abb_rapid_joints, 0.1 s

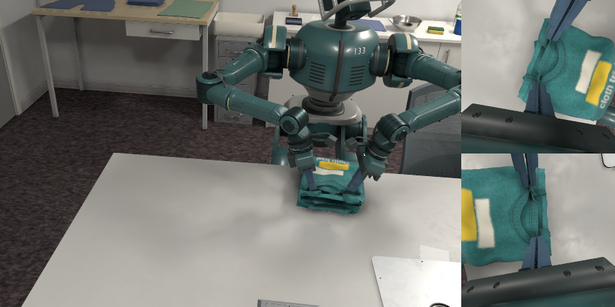R joints 82 35 -87 96 -89 71 -34, 486 -71 803, 5 34 -94, 100 4 7, 2. L joints 97 28 -106 89 -71 62 -32, 490 42 813, -3 -34 -94, -100 -3 4, 2. Torso joints 267. Base. Camera 1613 -212 1559, -86 -7 -51, -11 99 3
T_ROB_R: MoveAbsJ [81.9,35.5,-86.9,96.1,-89.2,70.7,-33.9], vmax, fine, tool0;
T_ROB_R: g_MoveTo 2.2;
T_ROB_L: MoveAbsJ [96.7,27.8,-105.5,89.3,-70.9,61.9,-32.3], vmax, fine, tool0;
T_ROB_L: g_MoveTo 2.2;
Set_torso [267.3];
Set_base [0.0,0.0,0.0];

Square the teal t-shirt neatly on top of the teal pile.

T_ROB_R: MoveAbsJ [82.1,33.9,-86.2,92.4,-85.6,73.3,-35.9], vmax, fine, tool0;
T_ROB_R: g_MoveTo 4.1;
T_ROB_L: g_MoveTo 3.1;
Set_base [0.0,-0.1,0.0];
